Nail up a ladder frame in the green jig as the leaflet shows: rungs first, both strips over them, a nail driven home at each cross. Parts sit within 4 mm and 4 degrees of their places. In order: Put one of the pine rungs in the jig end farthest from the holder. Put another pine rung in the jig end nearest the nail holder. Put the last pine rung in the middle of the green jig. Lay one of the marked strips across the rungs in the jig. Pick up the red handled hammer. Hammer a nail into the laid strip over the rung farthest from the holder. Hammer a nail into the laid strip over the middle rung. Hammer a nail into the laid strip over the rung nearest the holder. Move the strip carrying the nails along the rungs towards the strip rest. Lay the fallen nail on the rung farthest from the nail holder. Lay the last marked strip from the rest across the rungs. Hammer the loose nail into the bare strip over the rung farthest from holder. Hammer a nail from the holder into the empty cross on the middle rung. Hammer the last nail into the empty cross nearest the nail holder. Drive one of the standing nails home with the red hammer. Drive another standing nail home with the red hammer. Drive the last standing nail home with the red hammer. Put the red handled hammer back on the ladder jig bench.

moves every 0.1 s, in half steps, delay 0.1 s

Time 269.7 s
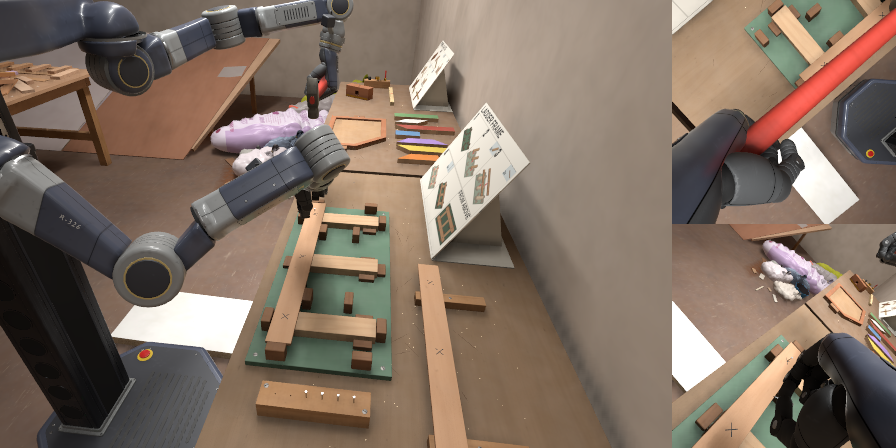C533 R486608423497599514480486597000t518540606i519550607m507544566r490542560l479540554e436595360 L480574513424565495437427527000t535435602i521458564m505460564r490463560l478466558e427534527

hold
B500497500
B500487500
B500474500
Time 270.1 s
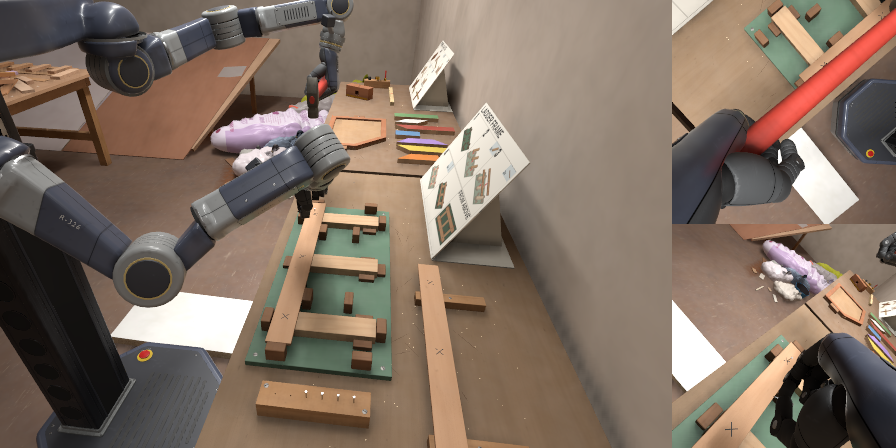C533 R486607422497599513480486597000t518540606i519550607m507544566r490542560l479540554e436595360 L480574513424565495437427527000t535435602i520458564m505460564r490463560l478466557e427534527

B500468500
Li500499497 B500473499
B500487499
hold
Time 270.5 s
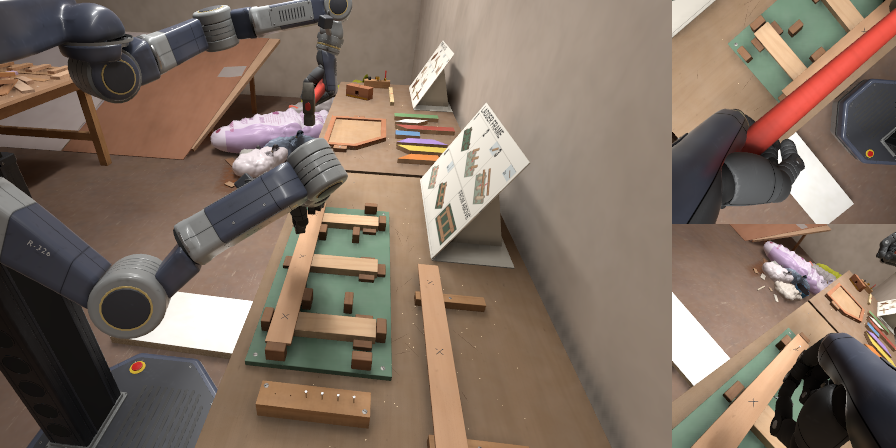C533 R485607408497599515480485597000t518540606i519550607m507544566r490542560l479540554e434595348 L479573497424565496437427527000t535435602i520458564m505460564r490463560l478466557e426534515

Li501499496m500498499r499493492 B500501501
B500499501
B500498500
Lm500499498 B500496499
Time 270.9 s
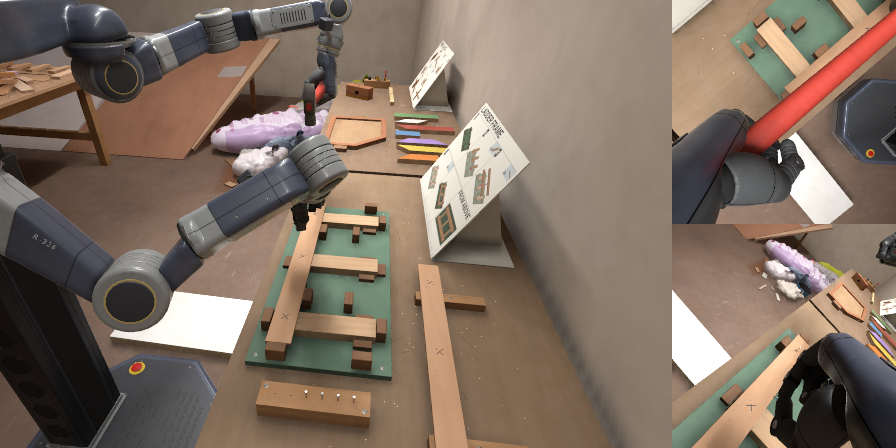C533 R485608411497599513480487597000t518540606i519550607m507544566r490542560l479540554e435595348 L479575502424564495437427528000t535435602i521458564m505459565r490463560l478466558e426534514

B500495499
B500495500
Ll500494489 B500495501
Li500499497m500499498 B499494501
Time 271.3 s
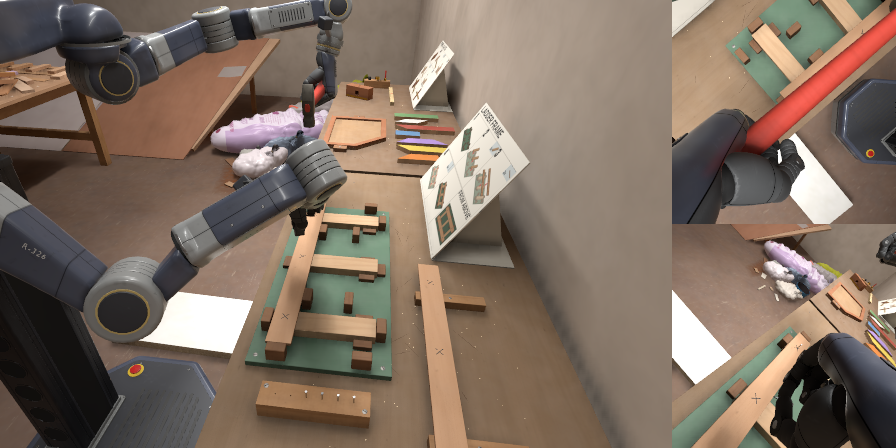C533 R484607407497599514480486597000t518540606i519550607m507544566r490542560l479540554e434595345 L479574498424565496437427527000t535435602i521458564m505459564r490463560l478466557e426534512

B499493500
B500492499
B500492500
Li499499497 B500492500
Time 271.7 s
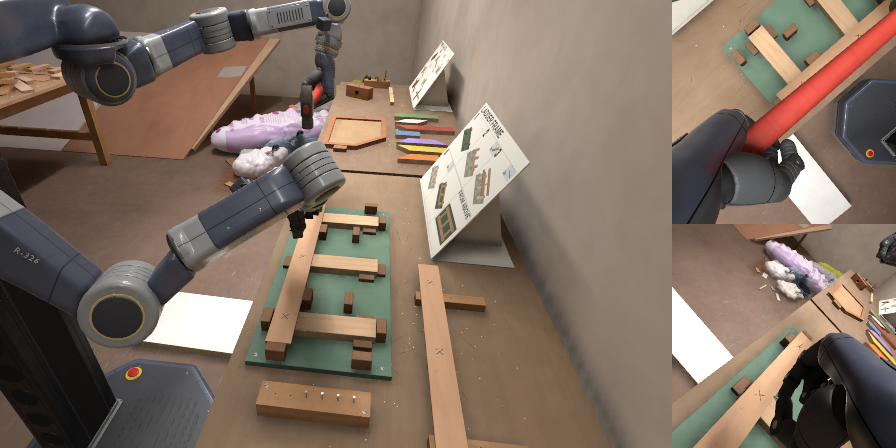C533 R484607404497599514480486597000t518540606i519550607m507544566r490542560l479540554e434595342 L478574495424565496437427527000t535435602i521458564m505460564r490463560l478466557e426534509

Ll500493490 B500491500
B500490500
B500490500
B500490500
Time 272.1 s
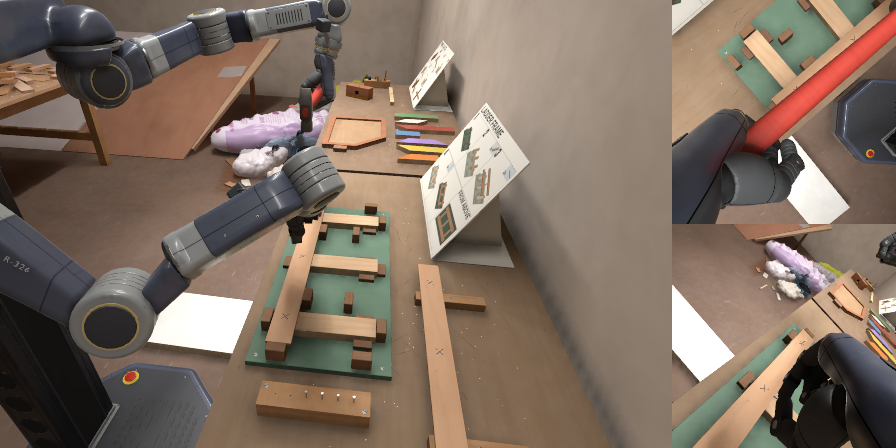C533 R484607401497599514480486597000t518540606i519550607m507544566r490542560l479540554e433595339 L478574491424565495437427527000t535435602i520458564m505460564r490463560l478466557e425534505

Li500499496m500499497 B500490500
B500490500
Li501499496 B500490500
Lm500499498 B500489500
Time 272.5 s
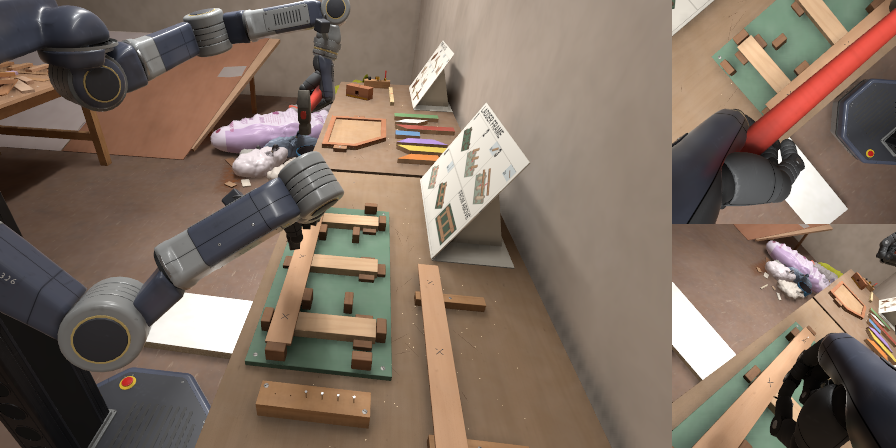C533 R483607396497599514480486597000t518540606i519550607m507544566r490542560l479540554e433595334 L478574486424565496437427527000t535435602i520458564m505460564r490463560l478466557e425534501

Lr500493492 B500489500
B500489500
B500490500
B500490500
